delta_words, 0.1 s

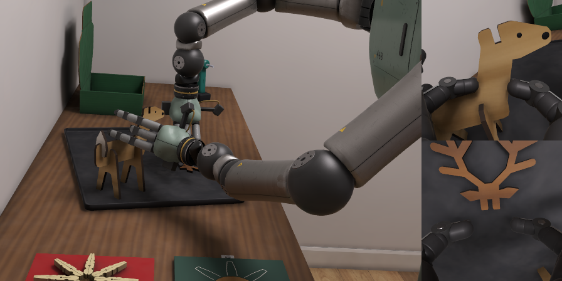R -31 508 1470, 0 100 0, 23 0 -97, 38, tips 0 -29 129, 23 100 131, 0 27 131, -23 103 129. L -121 421 1343, -71 0 70, 65 37 66, 29, tips 0 26 130, 23 -79 145, 0 -21 130, -23 -79 145. Base. Camera 554, 3 30 95, 100 -8 0

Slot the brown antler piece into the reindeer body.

R right 0 open 1t500500500i500503497m500500500r500499500 L right 2 down 1 near 2 tipaway 1 tipleft 1 close 15t500488494i500500500m500517491r500500500 B500500500
